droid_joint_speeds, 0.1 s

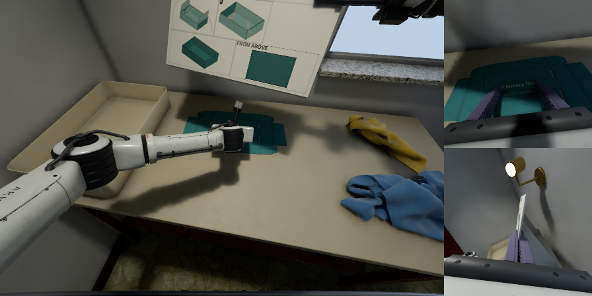R joints 107 55 -105 66 2 57 -53, 634 -208 432, 38 92 -8, 78 -36 -51, 3. L joints 66 4 -94 69 17 -61 83, 659 -44 19, 78 -8 -62, -11 -99 0, 90. Torso joints 355. Base. Head 0 50. Camera 147 0 519, 64 0 -77, 0 -100 0

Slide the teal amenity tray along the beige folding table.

[0.01, 0.00, 0.00, -0.01, 0.00, 0.01, 0.01, 1.00, 0.02, 0.28, -0.06, 0.70, 0.10, -0.42, 0.09, 0.30, -0.006, 0.000, 0.000, 0.00, 0.00, 0.00]
